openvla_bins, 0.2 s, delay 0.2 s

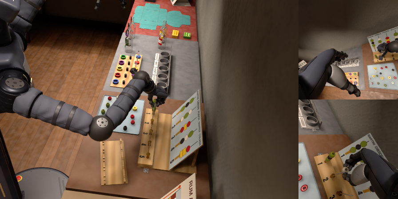R 30 22 1470, -9 77 64, 84 -28 45, 11, tips 14 32 124, 24 59 126, 6 56 125, -10 42 56, -22 42 51. L -166 -393 1272, -9 77 64, -94 15 -31, 96, tips 15 12 123, 21 -106 124, 4 -106 125, -13 -107 122, -28 -104 102. Base. Camera 1977, 9 -77 -64

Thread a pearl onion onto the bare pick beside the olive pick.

127 139 137 128 128 128 0 128 128 128 128 128 128 128 128 128 128 128 128 128 128 128 128 128 128 128 128 128 255 128 128 128 128 128 128 128 128 128 128 128 128 128 128 128 128 128 128
